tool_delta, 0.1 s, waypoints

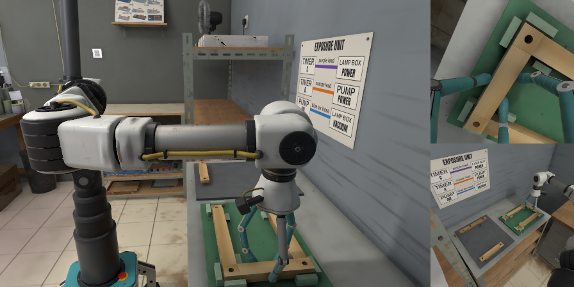R 110 397 435, -1 100 3, -11 -4 99, 37, tips 0 -25 200, 22 14 202, -20 14 202. Base. Camera 1307, 0 30 95, 100 -1 0

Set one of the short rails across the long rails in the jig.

R502500505500500500485t500508498i500495499m499495500 B500500500
